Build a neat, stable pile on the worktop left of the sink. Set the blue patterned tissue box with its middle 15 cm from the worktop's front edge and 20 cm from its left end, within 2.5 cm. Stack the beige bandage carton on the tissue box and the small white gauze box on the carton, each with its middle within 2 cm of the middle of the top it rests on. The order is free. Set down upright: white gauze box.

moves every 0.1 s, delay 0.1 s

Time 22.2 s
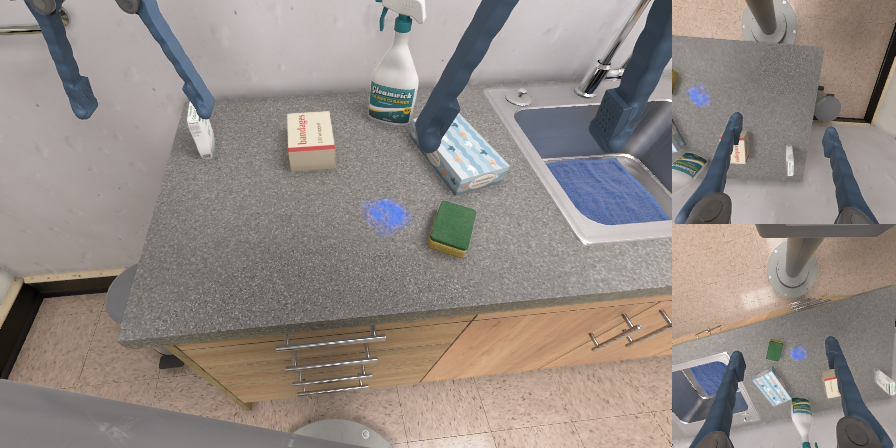C553 R536543304500600500400500500124e613504287 L445559337500600500400500500124e375509295

hold
R501502504 L497499500500498500500
R503506511502499500500 L492499500500496500500
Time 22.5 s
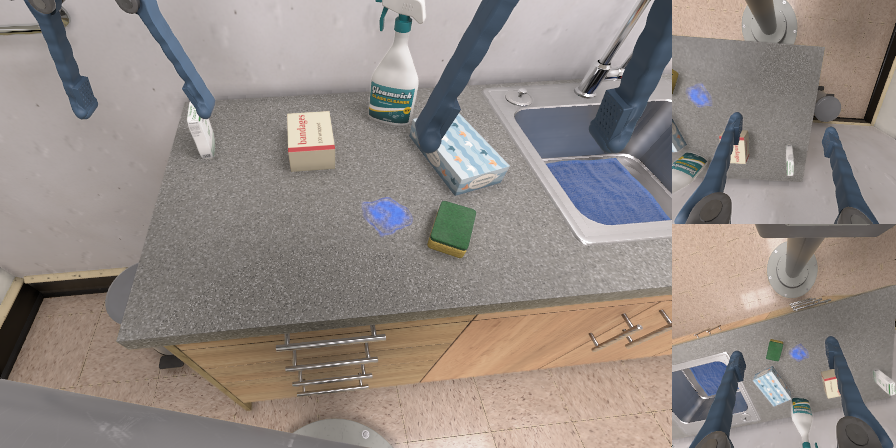C553 R536543304500600500400500500124e613504287 L445559337500600500400500499124e375509295

R506513522503498501500 L483497500500492500500
R510519534505497501500 L474495500500487500500
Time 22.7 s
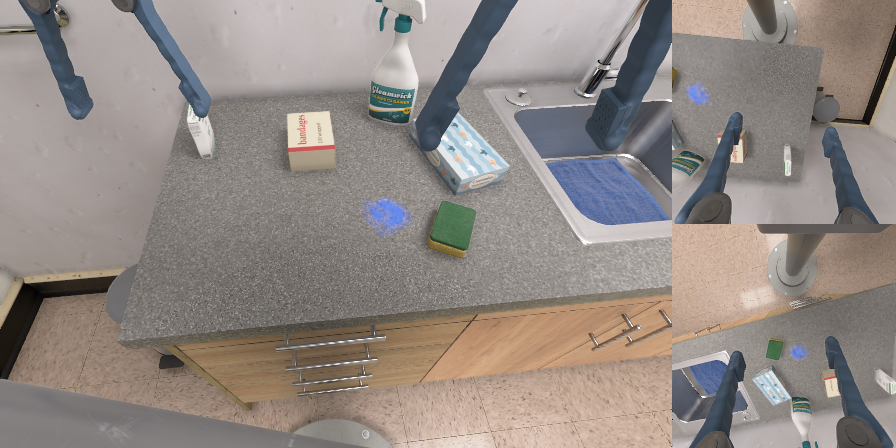C553 R536545307500600502400500499124e614505287 L443559337500600500400500496124e373510293

R513525544506496501500 L466493499500483500500
R515528551508495501500 L461492499500480500500
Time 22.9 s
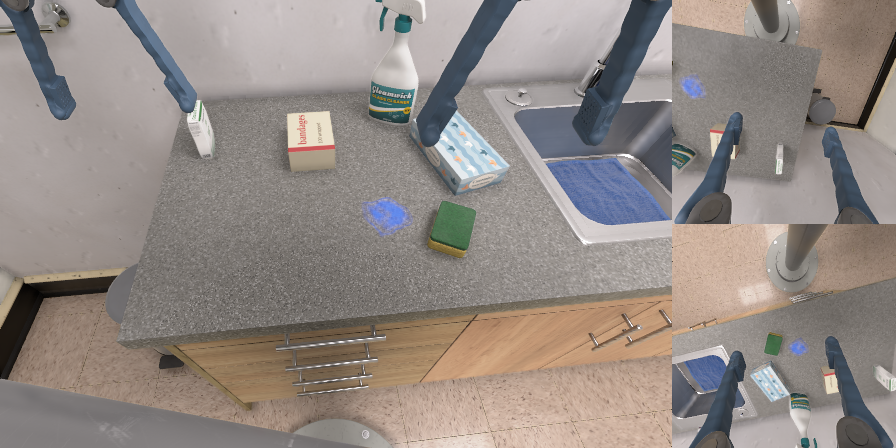C553 R539549315499600505400499497124e616508287 L437557337500600500401500486124e370512290

R516530554509495501500 L460492499500480500500
R517530556509495501500 L463492499500481501500
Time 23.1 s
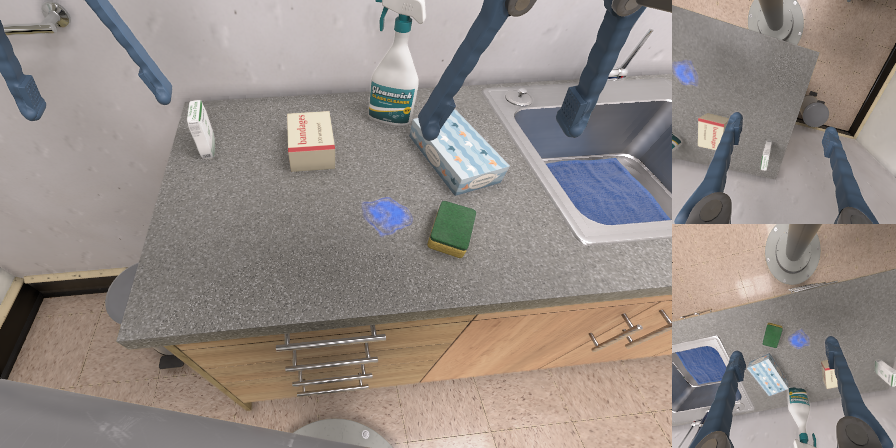C553 R541554324498599510400498494124e618511288 L430556337501600501404501473124e367514286

R517531556509495501500 L470494499500485501500
R516531556509494501500 L478496500500489501500
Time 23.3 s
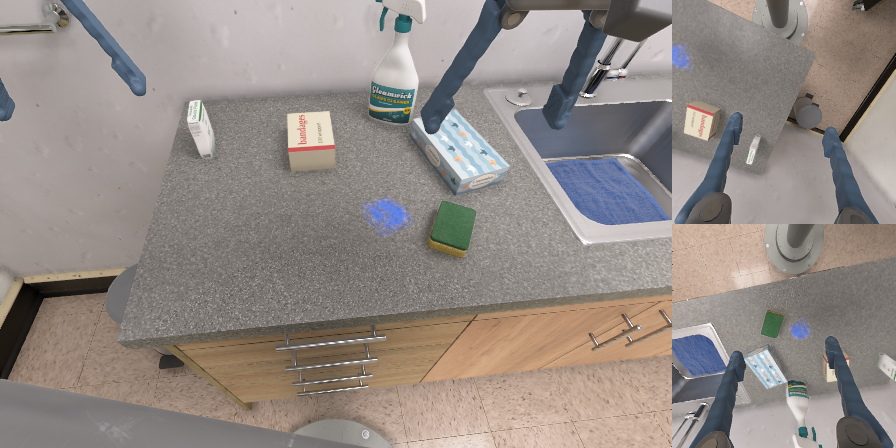C553 R544560334497599514400498491124e620515289 L424555337501600501407501463124e365516283

R516531556509494502500 L486497500500493501500
R517531556509495502500 L493499500
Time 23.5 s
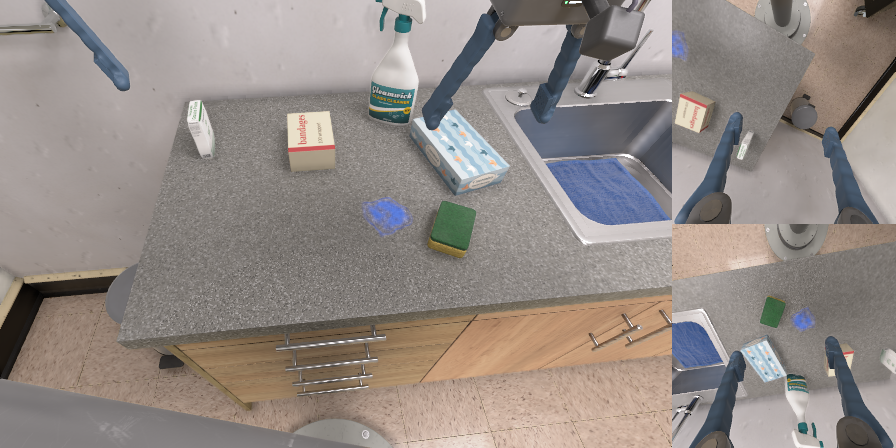C553 R547565344495598519401498487124e621519290 L421554337500600501409501459124e364517282

R517531556509495501500e505528507
R516530556509495501500
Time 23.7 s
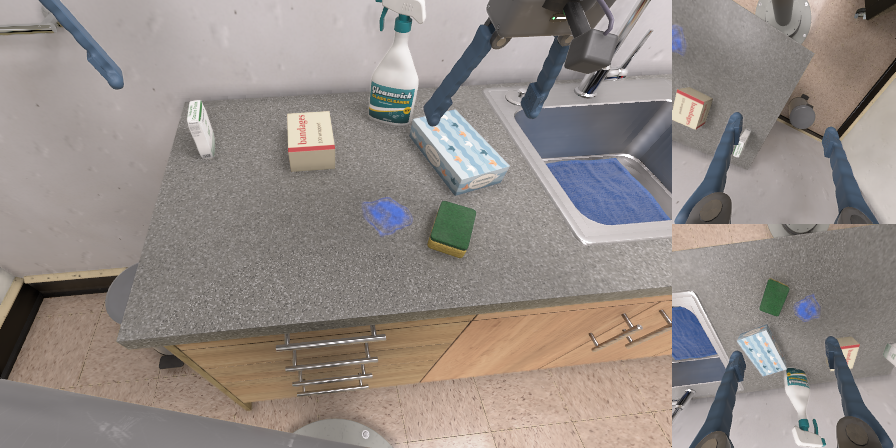C553 R550571354493597524401497484124e622524291 L420554337500600501409500458124e364517282

R515530556510495501500
R516531556510495502500
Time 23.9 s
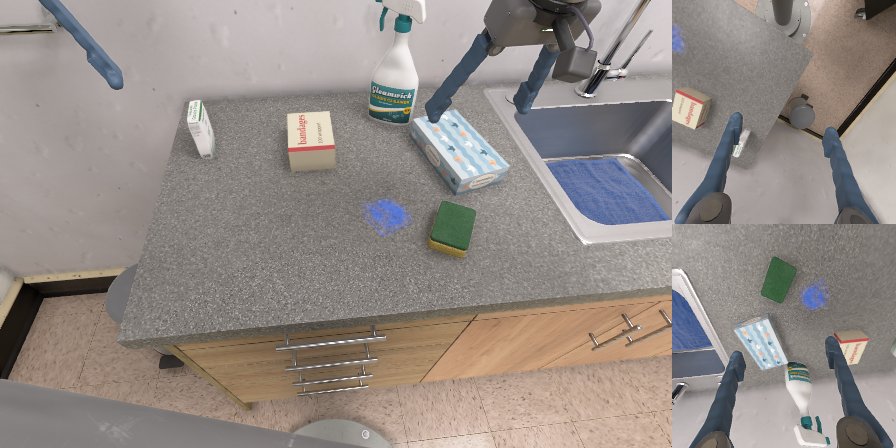C553 R553576364492596528402498480124e622528293 L420554337500600501409500458124e364517282

R516532555509495502500
R516533555509495501500e496510506
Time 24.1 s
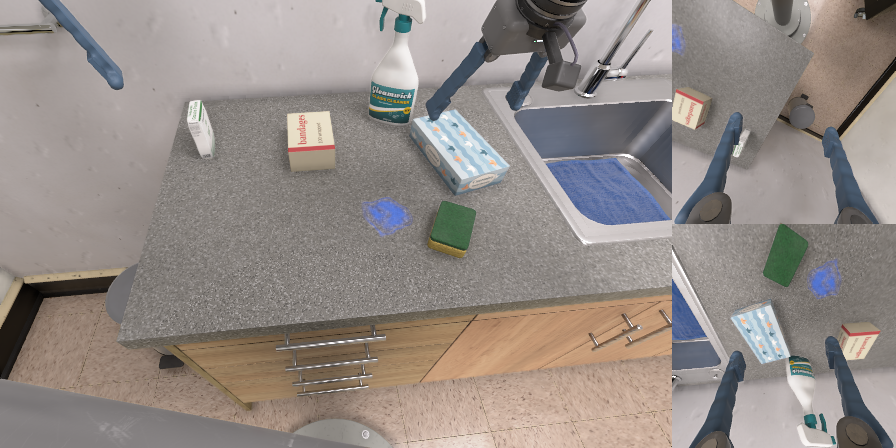C553 R556581373490594533403497477124e622533294 L420554337500600501409500458124e364517282

R514535553509495501500e493494505
R513537551510495501500e489480504
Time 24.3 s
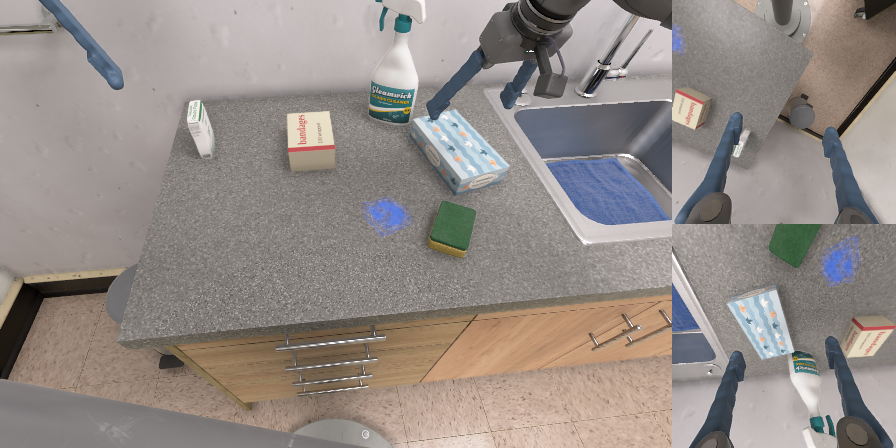C553 R558588383488592537404498474124e620533295 L420554337500600501409500458124e364516282

R513539545509495502500e489485505
R511540536509496502500e492497506
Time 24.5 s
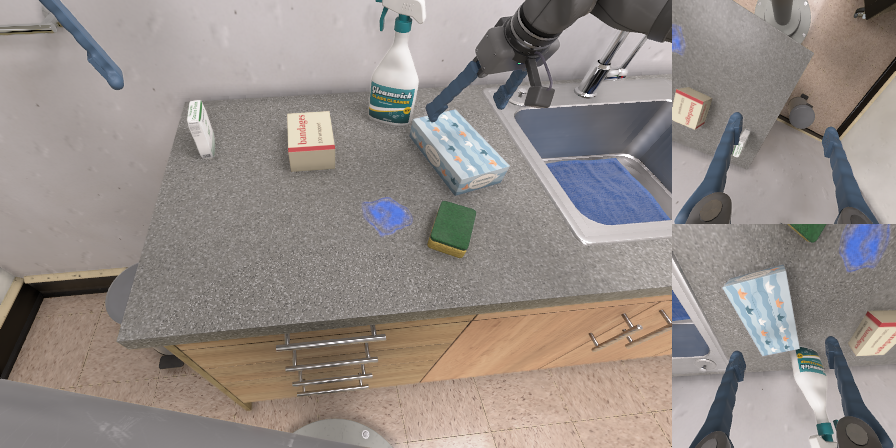C553 R561595391486590541405499470124e618530297 L420554337500600501409500458124e364516282

R508536524507497502500e497508505
R503530512506497501500
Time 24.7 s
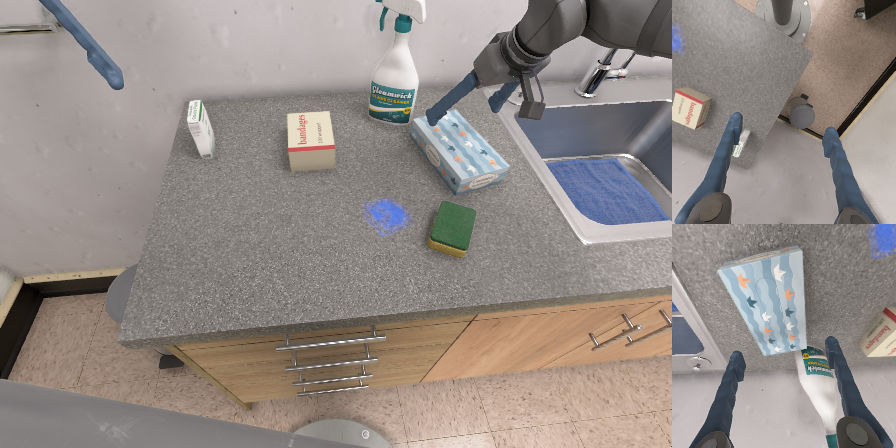C553 R563602396485588544405499468124e617531297 L420554337500600501409500458124e364516282

R500519505
hold
